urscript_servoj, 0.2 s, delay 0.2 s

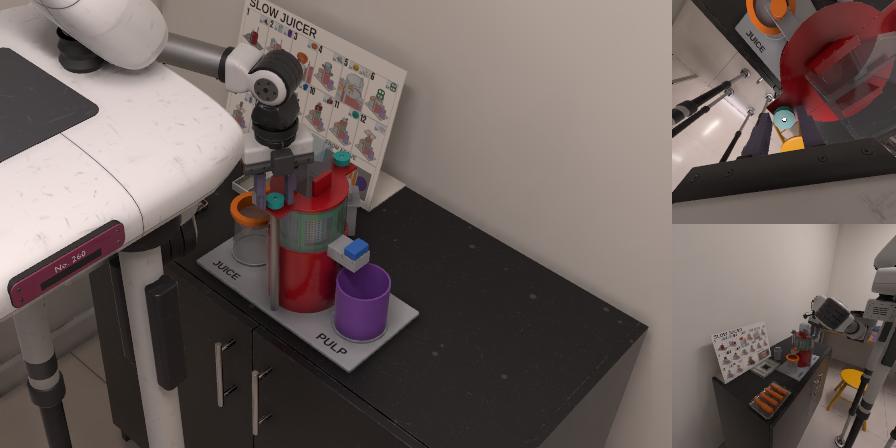R joints -80 109 65 145 58 88 -131, 486 -1 264, 0 -1 -100, 89 -46 0, 35. Torso joints 671. Base. Camera -380 -844 1267, 58 48 -66, 67 -74 5
servoj([-1.4000, 1.8976, 1.1258, 2.5374, 1.0201, 1.5324, -2.2937])
rq_move(173)
set_torso([0.671])
set_base([0.000, 0.000, 0.0000])

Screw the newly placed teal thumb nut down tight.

servoj([-1.4145, 1.9247, 1.1265, 2.5384, 1.0089, 1.5091, -2.4886])
rq_move(203)
set_base([0.000, 0.000, 0.0002])
